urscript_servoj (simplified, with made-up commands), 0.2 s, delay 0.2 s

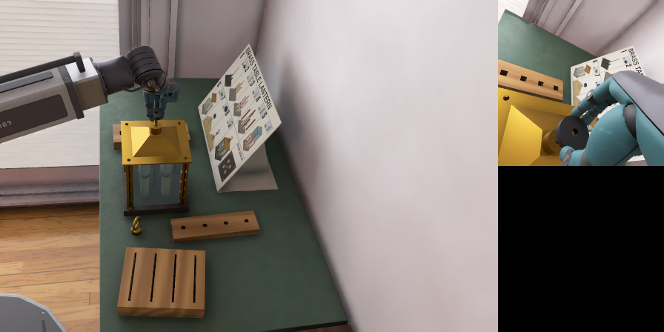R joints -5 100 37 27 -74 -49, 615 141 1087, 1 -1 -100, 61 79 0, 36, tips 15 19 122, 24 70 123, 6 70 123, -8 29 65, -17 31 57. Torso joints 697. Base. Camera 310 -893 1906, 38 64 -67, 91 -39 15
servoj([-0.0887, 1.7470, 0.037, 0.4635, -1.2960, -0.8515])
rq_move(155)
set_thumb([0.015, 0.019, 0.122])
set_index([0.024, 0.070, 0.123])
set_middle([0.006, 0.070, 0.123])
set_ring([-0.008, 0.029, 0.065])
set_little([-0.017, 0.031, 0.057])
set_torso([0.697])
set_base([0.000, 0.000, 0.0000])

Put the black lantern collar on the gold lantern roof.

servoj([-0.0878, 1.7287, 0.037, 0.4730, -1.2883, -0.8674])
rq_move(195)
set_thumb([0.016, 0.032, 0.120])
set_index([0.023, 0.062, 0.122])
set_middle([0.006, 0.066, 0.122])
set_ring([-0.008, 0.029, 0.064])
set_little([-0.016, 0.031, 0.058])
set_base([0.000, 0.000, 0.0001])
